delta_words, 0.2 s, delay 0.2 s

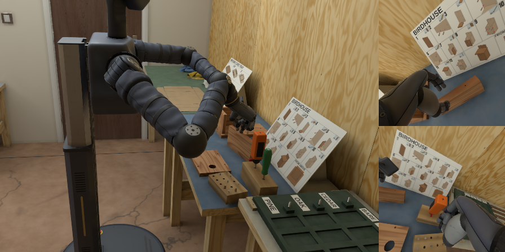R 227 489 1134, -2 99 14, 100 2 -4, 0, tips 21 44 80, 18 46 124, 6 44 74, -10 40 66, -23 38 59. L 280 584 1398, 0 100 0, -91 0 -42, 32, tips 15 -23 124, 24 -70 126, 6 -70 126, -10 -40 66, -21 -39 60. Base. Camera 723, 2 39 92, 100 -6 0

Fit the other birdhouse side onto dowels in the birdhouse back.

R right 0t501500501i500502501m500500500r500500500l500500500 L down 7 tipaway 0t500500500i500500499m500499500r500500500l500500500 B500500500
